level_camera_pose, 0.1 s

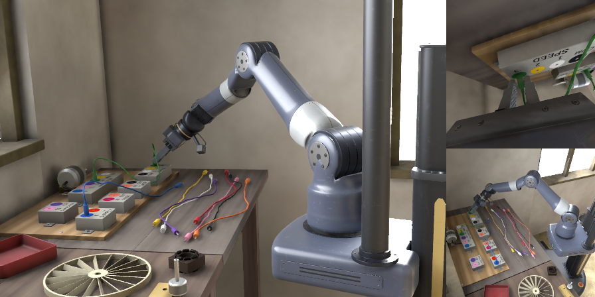R -228 392 1778, -71 69 13, -20 -2 -98, 18. Base. Camera 458, -1 20 98, 100 4 0
R443598694429569513480498402018 B500500500

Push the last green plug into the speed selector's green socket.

R443598695429569513480498402024
